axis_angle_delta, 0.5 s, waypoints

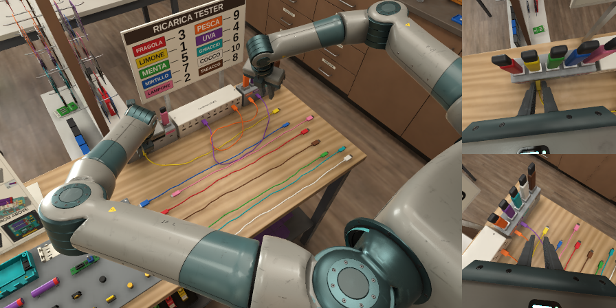R 702 -168 123, 17 -36 -92, -90 -43 0, 23. L 766 305 51, 38 0 -92, 1 -100 0, 16. Base. Camera 89 423 876, 49 -35 -80, -56 -83 1

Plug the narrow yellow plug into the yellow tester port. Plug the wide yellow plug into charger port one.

right position: -0.8 -3.1 -3.1; rotation: 0.14 -0.10 -0.99 3.0
left position: -5.4 1.2 7.6; rotation: 0.02 -0.02 1.00 17.6; gripper: 2.3
base: 0.0 0.0 0.0
